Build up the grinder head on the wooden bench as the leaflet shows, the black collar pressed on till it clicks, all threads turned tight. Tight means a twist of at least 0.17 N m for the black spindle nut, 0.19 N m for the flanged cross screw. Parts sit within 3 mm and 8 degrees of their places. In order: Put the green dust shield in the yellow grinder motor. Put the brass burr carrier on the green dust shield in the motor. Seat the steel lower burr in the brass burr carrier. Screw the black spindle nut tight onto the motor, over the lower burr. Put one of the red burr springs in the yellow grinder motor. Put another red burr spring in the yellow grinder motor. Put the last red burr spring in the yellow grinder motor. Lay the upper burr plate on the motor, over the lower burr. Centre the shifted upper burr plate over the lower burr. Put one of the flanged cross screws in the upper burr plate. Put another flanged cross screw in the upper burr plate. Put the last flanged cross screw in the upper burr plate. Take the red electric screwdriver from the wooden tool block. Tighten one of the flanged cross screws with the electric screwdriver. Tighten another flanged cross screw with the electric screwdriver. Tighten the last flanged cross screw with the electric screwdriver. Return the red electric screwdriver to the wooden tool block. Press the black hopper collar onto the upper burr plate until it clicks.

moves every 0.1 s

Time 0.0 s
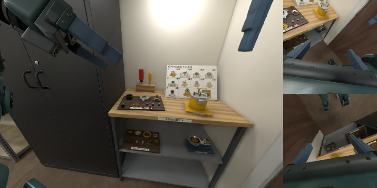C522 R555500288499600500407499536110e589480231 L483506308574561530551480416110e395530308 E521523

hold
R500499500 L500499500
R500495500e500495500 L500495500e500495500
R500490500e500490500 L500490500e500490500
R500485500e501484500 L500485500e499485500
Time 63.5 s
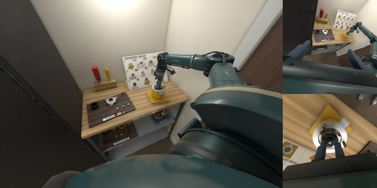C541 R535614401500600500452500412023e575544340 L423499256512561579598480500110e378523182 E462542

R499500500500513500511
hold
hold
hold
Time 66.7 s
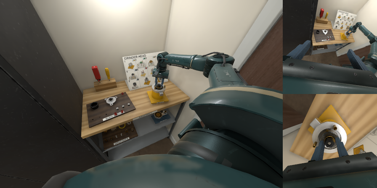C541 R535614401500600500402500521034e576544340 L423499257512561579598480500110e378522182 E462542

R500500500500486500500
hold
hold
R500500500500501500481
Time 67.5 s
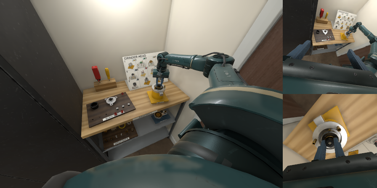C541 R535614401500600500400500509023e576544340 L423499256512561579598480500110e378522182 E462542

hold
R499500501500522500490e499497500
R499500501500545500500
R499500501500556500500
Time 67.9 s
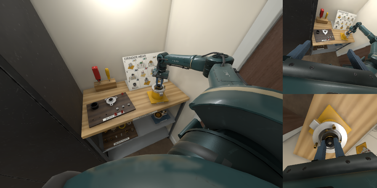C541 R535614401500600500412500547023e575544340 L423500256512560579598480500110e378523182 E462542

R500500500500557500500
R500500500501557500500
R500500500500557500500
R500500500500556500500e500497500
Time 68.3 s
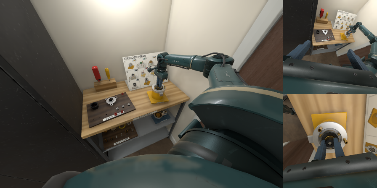C541 R535614401500600500473500596023e576545340 L423500256512561579598480500110e378523182 E462542

R500500500501556500500
R500500500500557500500
R500500500500557500500
R500500500500556500500
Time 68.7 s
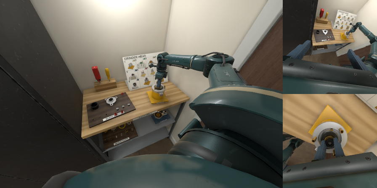C541 R535614401500600500550500586023e576544340 L423500256512561579598480500110e378523181 E462542

R500500500500556500500
R500500500500557499500
R500500500500557499500e498497502
R500500500500557500500
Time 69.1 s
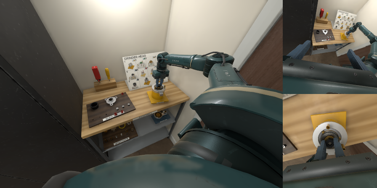C541 R535614401500600500597500523023e575544340 L423499256512561579598480500110e378522182 E462542

R500500500500556500500
R499500500500556499500
R499500500500557500500
R499500500500557500500
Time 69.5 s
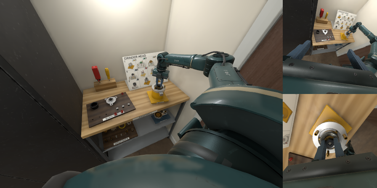C541 R535614401500600500584500446023e575544340 L423499257512561579598480500110e378522182 E462542

R499500500500557500500
R499500500500556500500
R499500500500556500500e499497501
R499500500500557500500
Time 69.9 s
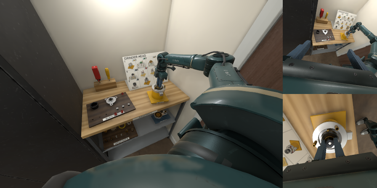C541 R535614401500600500520500402023e576544340 L423499256512561579598480500110e378523182 E462542

R499500500500557500500
R499500500500557500500
R499500500500553500500
R499500500500534500500
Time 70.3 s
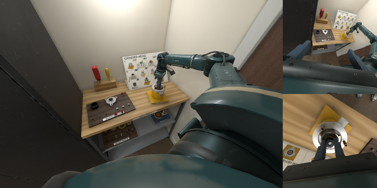C541 R535614401500600500447500415023e576543340 L423499256512561579598480500110e378523182 E462542

R499500500500513500511
hold
R499500500500500500500
hold
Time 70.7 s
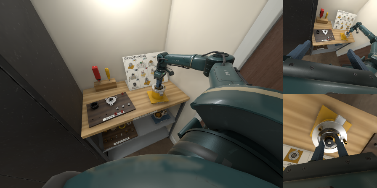C541 R535614401500600500442500418034e576543340 L423499256512561579598480500110e378523182 E462542

R500500500500496500500
R500500500500478500500
R500500500500457500500
R501500500500446500500e499497502
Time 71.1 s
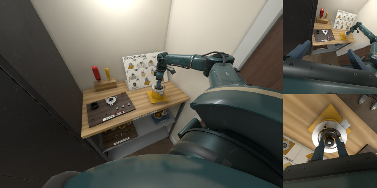C541 R534614401500600500479500402034e576544340 L423499256512561579598480500110e378523182 E462542

R501501500500444500500
R500500501500443500500
R500500500500443500500
R500500500500444500500
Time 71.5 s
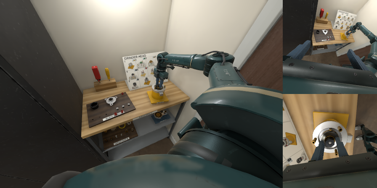C541 R535614401500600500556500417034e575543340 L423499256512561579598480500110e378522182 E462542

R500500500500444500500
R500500500500443500500
R500500500500443500500
R500500500500444500500
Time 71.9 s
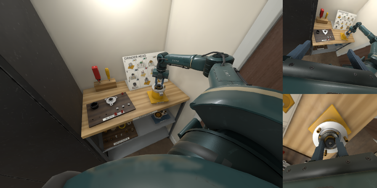C541 R535614401500600500599500483034e575544340 L423499256512561579598480500110e378522182 E462542

R500500500500444500500e500497500
R500500500500443500500
R500500500500443500500
R500500500500444500500
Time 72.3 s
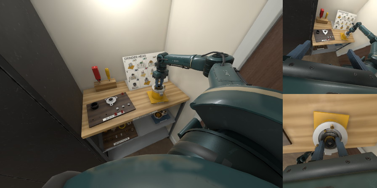C541 R535614401500600500581500559034e575544340 L423499256512560579598480500110e378523182 E462542

R500500500500444500500
R500500500500443500500
R500500500500443500500
R500500500500444500500
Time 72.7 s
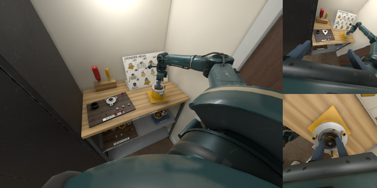C541 R534614401500600501513499599034e576544340 L423499256512561579598480500110e378523182 E462542

R500500500500444500500
R500500500500443500500e500497501
R500500500500443500500
R500499500500444500500
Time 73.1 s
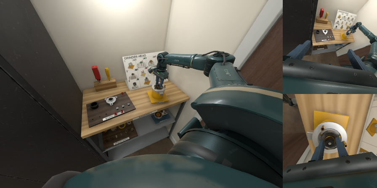C541 R534613401500600501437499578034e576543340 L423499257512561579598480500110e378522182 E462542

R500500500499444500500
R500500500499443500500
R500500500500447500500
R500500500500466500500
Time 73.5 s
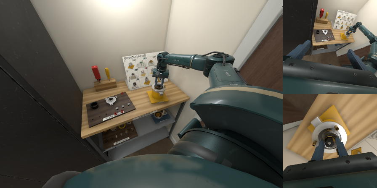C541 R535614401500600500401500514034e576544340 L423499257512561579598480500110e378522182 E462542

R500500500500486500500
hold
hold
R501501500500501500481
hold
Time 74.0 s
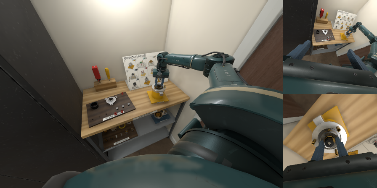C541 R535614401500600500400500508034e576544340 L423499256512561579598480500110e378522182 E462542

R500500500
hold
hold
hold
hold
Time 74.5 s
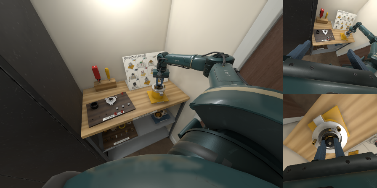C541 R535614401500600500400500509023e576544340 L423499256512561579598480500110e378522182 E462542

R499500500500522500500
R499500500500545500500
R499500500500556500500e499496501
R499500500500556500500
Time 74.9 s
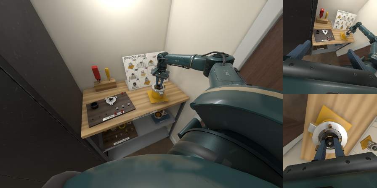C541 R535614401500600500423500564023e575544340 L423499256512561579598480500110e378522182 E462542

R499500500500556500500
R499500500500557500500
R499500500500557500500
R499500500500557500500
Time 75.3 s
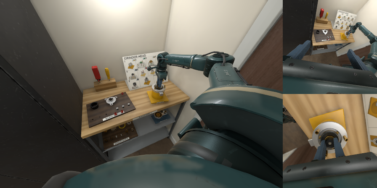C541 R535614401500600500493500600023e575544340 L423499256512561579598480500110e378522182 E462542

R499500500500556500500
R499500500500556499500
R499500500500557499500
R499500500500557500500e499497501
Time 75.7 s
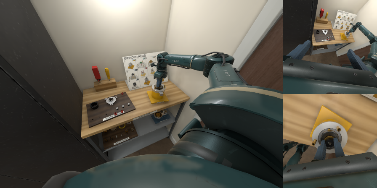C541 R535614401500600500567500574023e575544340 L423499256512561579598480500110e378522182 E462542

R499500500500556500500
R499500500500556500500
R499500500500557500500
R499500500500557500500
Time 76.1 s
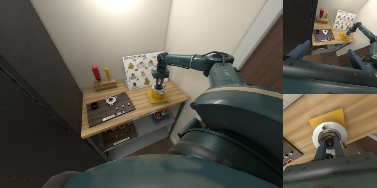C541 R535614401500600500600500503023e575544340 L423499256512561579598480500110e378523182 E462542

R499500500500557500500
R499500500500557500500
R499500500500556500500
R499500500500556500500e499497501
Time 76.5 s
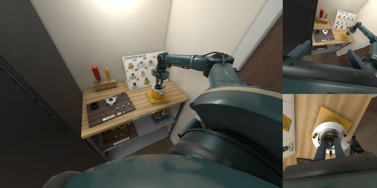C541 R535614401500600500572500430023e575544340 L423499256512561579598480500110e378523182 E462542

R499500500500557499500
R499500500500557499500
R499500500500556500500
R499500500500556500500
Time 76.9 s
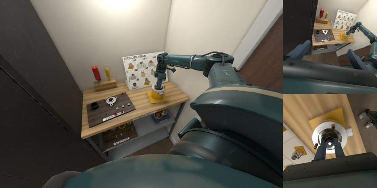C541 R535615401500600500500500400023e575544340 L423499256512561579598480500110e378523182 E462542

R499500500500557500500
R499500500500553500500
R499500500500534500500
R499500500500514500511
